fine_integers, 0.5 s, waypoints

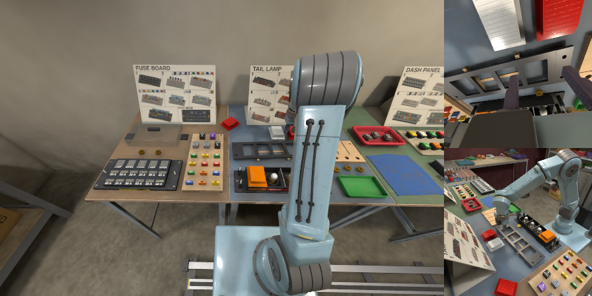R 547 -107 91, -1 0 -100, 0 -100 0, 66. Base. Camera 18 186 575, 66 1 -76, 2 -100 0
54717,-10675,9114,-31388,7,148,6613,0,0,0

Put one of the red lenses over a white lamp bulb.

60546,-15623,7671,-31393,38,75,6612,-1,-17,0
